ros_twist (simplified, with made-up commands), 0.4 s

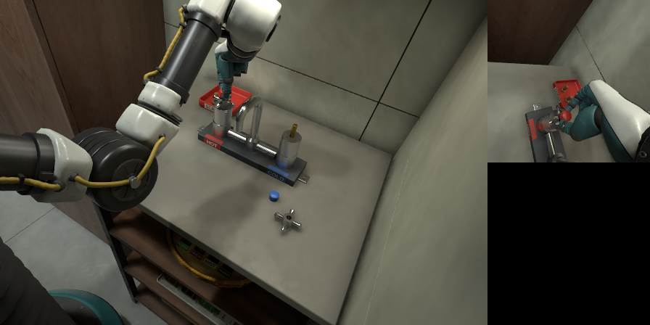R 603 -283 143, 0 0 -100, 77 63 0, 7, tips 15 31 124, 15 61 125, 7 45 62, -10 43 56, -22 41 51. Base. Camera 73 -540 500, 68 23 -70, 43 -90 11

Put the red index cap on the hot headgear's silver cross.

twist: {linear: {x: -0.001, y: 0.001, z: -0.008}, angular: {x: 0.00, y: 0.00, z: 0.00}}
gripper: {position: 0.000}
thumb: {thumb_x: 0.000, thumb_y: 0.000, thumb_z: 0.000}
index: {index_x: 0.000, index_y: 0.000, index_z: 0.000}
middle: {middle_x: 0.000, middle_y: 0.000, middle_z: 0.000}
ring: {ring_x: 0.000, ring_y: 0.000, ring_z: 0.000}
little: {little_x: 0.000, little_y: 0.000, little_z: 0.000}
cmd_vel: {linear: {x: 0.000, y: 0.000}, angular: {z: 0.000}}
